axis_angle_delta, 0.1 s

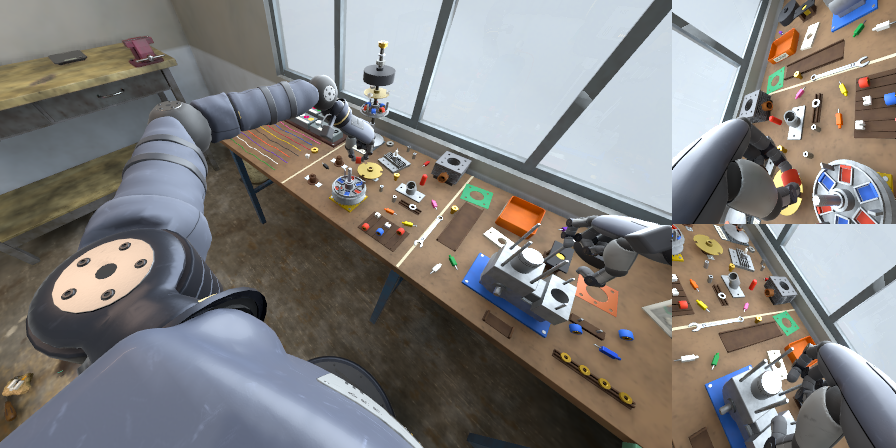R 520 -188 1025, 0 0 -100, 91 42 0, 25, tips 16 19 106, 16 75 108, 6 43 74, -10 40 66, -22 39 59. L 634 328 963, 17 11 -98, -54 84 1, 5, tips 15 -32 124, 16 -59 125, 7 -45 62, -10 -42 56, -22 -42 51. Base. Head 35 52. Camera 111 44 1385, 50 36 -79, 58 -81 0

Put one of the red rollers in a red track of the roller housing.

right position: 0.1 0.0 0.0; gripper: 2.5; thumb: 0.0 -0.1 0.0; index: 0.0 0.0 0.0; middle: 0.0 0.0 0.0; ring: 0.0 0.0 0.0; little: 0.0 0.0 0.0
left position: 1.5 2.8 -1.3; rotation: 0.02 -0.02 -1.00 10.1; gripper: 0.0; thumb: 0.2 -1.2 -0.3; index: 0.2 1.1 -0.4; ring: 0.0 0.0 0.0; little: 0.0 0.0 0.1
base: 0.0 0.0 0.0
